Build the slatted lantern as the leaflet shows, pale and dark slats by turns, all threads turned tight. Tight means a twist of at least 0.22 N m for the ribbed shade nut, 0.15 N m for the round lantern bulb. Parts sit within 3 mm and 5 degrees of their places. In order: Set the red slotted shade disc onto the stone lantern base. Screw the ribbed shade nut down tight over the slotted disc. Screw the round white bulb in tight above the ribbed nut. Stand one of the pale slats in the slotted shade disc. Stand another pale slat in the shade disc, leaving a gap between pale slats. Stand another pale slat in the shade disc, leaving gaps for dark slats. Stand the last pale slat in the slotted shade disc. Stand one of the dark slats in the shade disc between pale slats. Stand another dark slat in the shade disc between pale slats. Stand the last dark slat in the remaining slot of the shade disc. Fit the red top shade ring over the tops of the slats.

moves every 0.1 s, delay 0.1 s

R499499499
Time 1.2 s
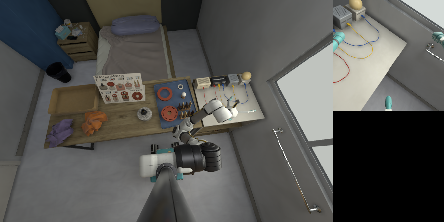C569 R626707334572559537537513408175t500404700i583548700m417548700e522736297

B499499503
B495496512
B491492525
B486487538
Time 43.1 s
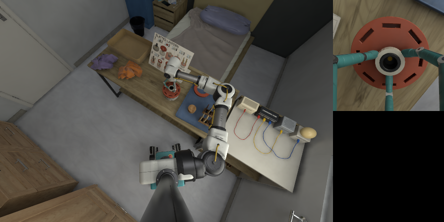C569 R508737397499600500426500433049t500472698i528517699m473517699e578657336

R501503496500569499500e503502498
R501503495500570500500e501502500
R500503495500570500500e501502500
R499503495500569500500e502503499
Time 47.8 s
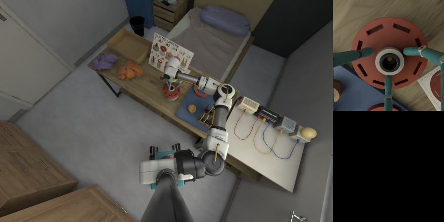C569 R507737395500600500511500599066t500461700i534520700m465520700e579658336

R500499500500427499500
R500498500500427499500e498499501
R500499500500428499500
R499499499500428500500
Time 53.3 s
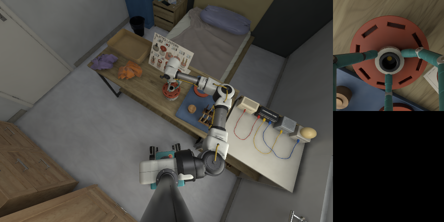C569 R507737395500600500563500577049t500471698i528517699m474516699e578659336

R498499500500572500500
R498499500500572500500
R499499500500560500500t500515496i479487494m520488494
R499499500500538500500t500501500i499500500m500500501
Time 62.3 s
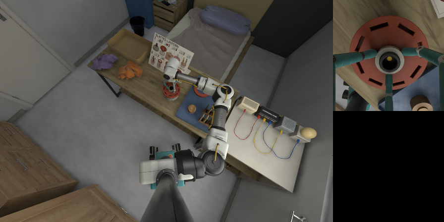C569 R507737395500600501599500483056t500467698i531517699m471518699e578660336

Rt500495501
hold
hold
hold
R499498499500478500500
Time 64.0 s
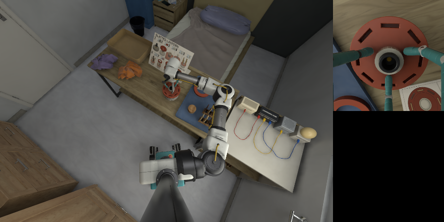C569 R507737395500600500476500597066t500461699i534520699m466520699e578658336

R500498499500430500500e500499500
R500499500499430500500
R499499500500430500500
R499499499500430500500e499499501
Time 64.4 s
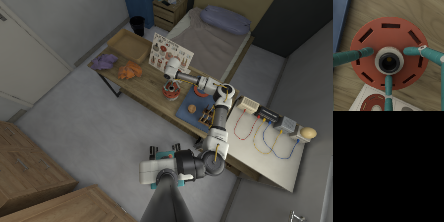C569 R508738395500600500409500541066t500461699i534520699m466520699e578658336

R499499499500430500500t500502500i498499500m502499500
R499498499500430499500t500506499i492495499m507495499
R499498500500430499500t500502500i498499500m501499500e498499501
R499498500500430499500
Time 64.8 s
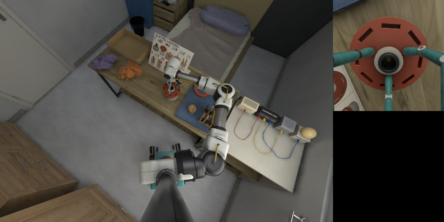C569 R508737395500600500407500463056t500465699i529517699m470517699e578657336

R499499500500430500500
R499499499499430500500e499499500
R498499499499434500500
R498498499500453500500
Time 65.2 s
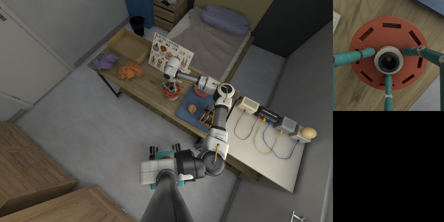C569 R508737396500600500462500408061t500464699i531518699m468519699e578657336

R499499498500474500500
hold
R500499499t500503500i498498500m502499500
Rt500505500i496497500m504498500
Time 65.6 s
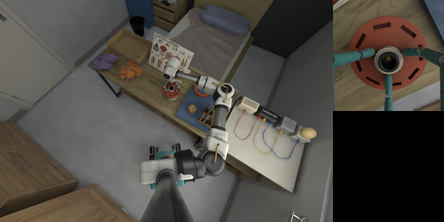C569 R508737396500600500493500400061t500464699i531518699m468519699e578657336

Rt500505500
Rt500505500i496498500m504498500
Rt500501500i499500500m500500501
Rt500512497i485491496m514491497
Rt500524493i470483490m529483490
Rt500533489i460477483m540477483
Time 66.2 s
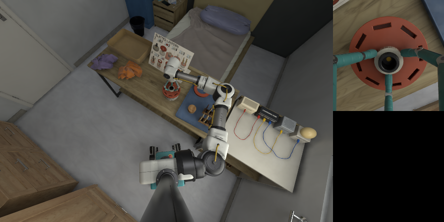C569 R508738396500600500493500400050t500470699i527516699m472516699e577657336

R499498498500504500500
R499498498501522500500t500531490
R499498498501542500500t500530490m538476484e499500501
R499498498501559500500
R499498498500566500500
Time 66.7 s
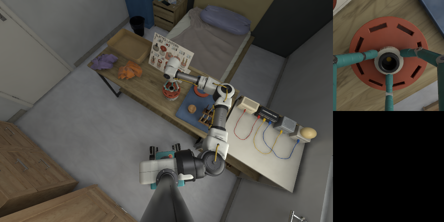C569 R508738395500600500473500404049t500470699i527515699m473517699e578657336

R499498498500568500500e500501500
R499498498500568500500
R499498498501568500500
R499498498501564500500e500501500
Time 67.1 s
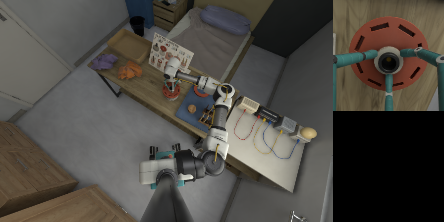C569 R508738395500600500410500457049t500470698i527515699m473517699e578657336

R499498498501546500500
R499498498500526499500
hold
hold
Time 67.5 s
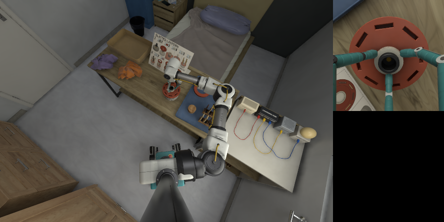C569 R508738395500600500400500504049t500470698i527515699m473517699e578657336

R499498499500500500500
hold
Ri461478484m538475483
hold
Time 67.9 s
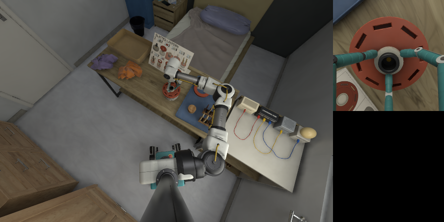C569 R508738395500600500400500506049t500470698i526516699m473516699e578658336

R499498498500503500500
R499497498500507499500
R499497498501512499500
R499497498501515499500
R499497498501516500500
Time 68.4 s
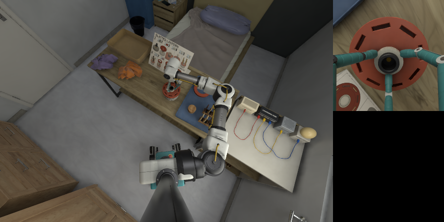C569 R508738395501600500401501515049t500470698i526516699m473516699e578658336

R499497498500516500500
R499497498500516500500
R499497498500516500500
R499497498500516500500
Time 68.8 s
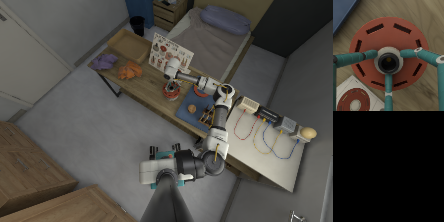C569 R508738395500600500405500533049t500470698i526516699m472516699e578658336

R499497498500516500500
R499497498500516499500e498498501
R499497498500516499500
R499497498500516499500
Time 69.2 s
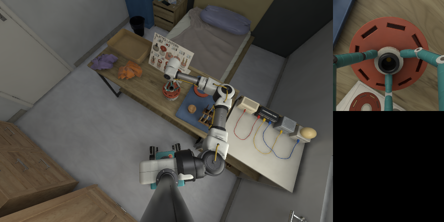C569 R508738395500600500413500549049t500471698i526516699m472516699e578658336

R499497498500516500500
R499497498501516500500
R499497498501516500500
R499497498500516500500
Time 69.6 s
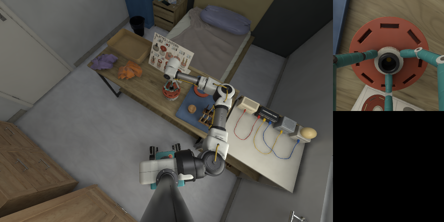C569 R508738395500600500424500564049t500471698i526516699m473517699e578658335

R499497498500516500500
R499497498500516499500
R499497498500516499500
R499497498500516499500e497498501
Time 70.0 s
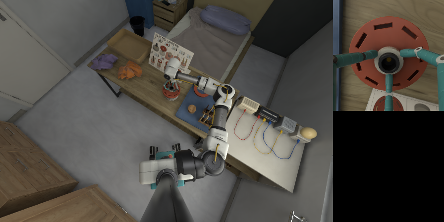C569 R508738395500600500436500577049t500471698i527515699m473518699e578658335

R499497498500517500500t500529491m537472483
R499497498500515500500
R499497498500512500500i458482484m536470483
R499497498500508500500
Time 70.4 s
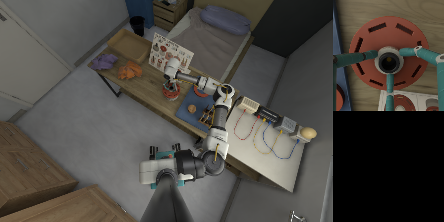C569 R508738395500600500451500587049t500471698i528513699m475520699e578658336

R499498498500500500500i457484484m534468483
hold
Ri457485483m534466482
hold
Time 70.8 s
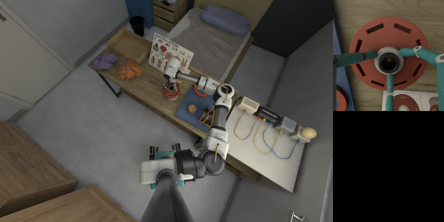C569 R507738395500600500451500587049t500471698i528513699m474519699e578658336

hold
Rt500526492i463484486m534475485
Rt500512497i482494495m514486495
Rt500499500i500500501m499500500
Ri501500500m499500500
Rt500498500i501501500m499500500
Rt500498500i501501499m499500500
Rt500496500i502502500m497500500
Rt500494501i504504500m494500500
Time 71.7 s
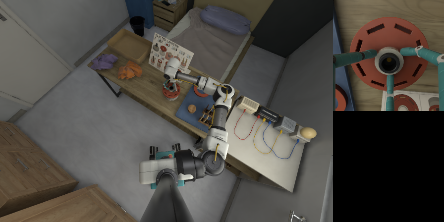C569 R508738395500600500452500587055t500468698i530515699m471521699e578658336

Rt500495501
Rt500497500m497499500
Rt500498500i501501500
R499499499
hold
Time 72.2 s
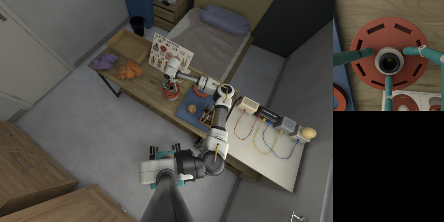C569 R508738395500600500452500588066t500461699i534519699m466520699e578658336

hold
R499489499
R499479499
R499472499
R500474498
R499482499
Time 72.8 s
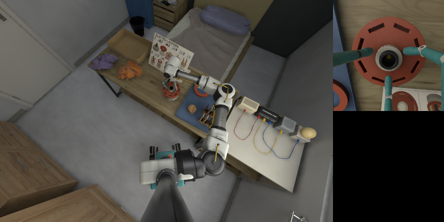C569 R508732395500600500452500588066t500461699i534519699m466520699e578655336

R499490499
hold
hold
hold
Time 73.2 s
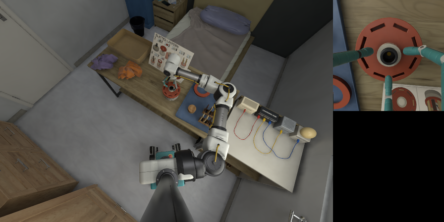C569 R508729395500600500452500588066t500461699i534519699m466520699e578655336

B501503500
B503512500
B507526500
B510540500
B513551500
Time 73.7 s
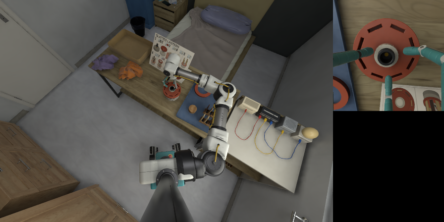C569 R504729395499600500452500588066t500461699i534519699m466520699e570654337

B515559500
B516563500
B517563500
B516559500
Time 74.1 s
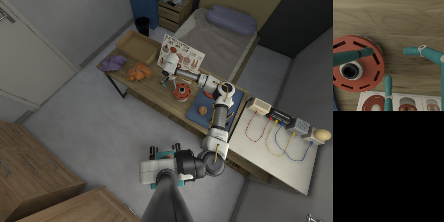C569 R505729395500600500452500588066t500461699i534519699m466520699e574654336

B514553500
B511544500
B509533500
B506520501
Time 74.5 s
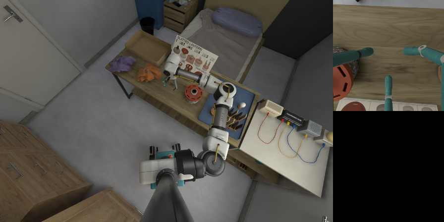C569 R509729395501600500452500588066t500461699i534519699m466520699e580655336

hold
hold
hold
hold
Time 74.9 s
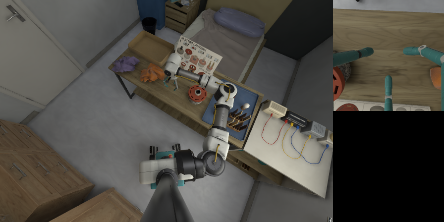C569 R510729395500600500452500588066t500461699i534519699m466520699e582655336

hold
hold
hold
hold
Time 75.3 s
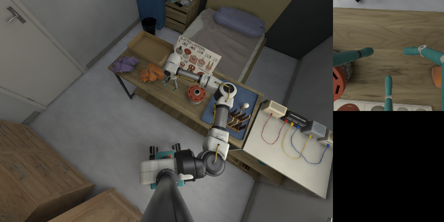C569 R508729395500600500452500588066t500461699i534519699m466520699e578655336

hold
hold
R504490498i499500500m501499500
R511482496501499500500t500507499i491496499m509495499
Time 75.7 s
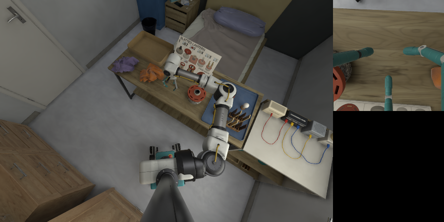C569 R508729395500600500452500588066t500461699i534519699m466520699e579654336

R529478491505497501500t500502500i499500500m501499500
R547480485509494501500t500507499i492496499m508495499
R563488481513491501500t500498501i503502501m497502501
R569494479516488500500t500497501e577502451
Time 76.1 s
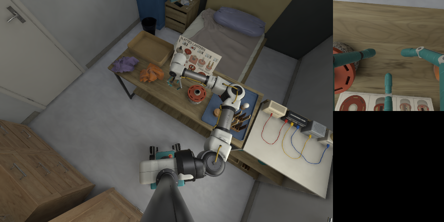C569 R521722392499600509447492584052t500467699i527516699m472516699e594653329

R570500478518486497500e572504446
R569501478519485495500i502501500e567505441
R568502477518485492500e560507438
R567502478517486490500e554508436
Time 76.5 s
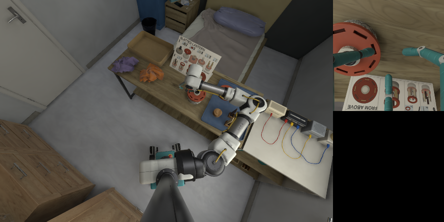C569 R544723387500596529433478571062t500463700i532519699m468519700e617654310

R567502479513486488500e545506439
R567502480509487487500e539504440
R568502482504487487500
R569501483501487487500
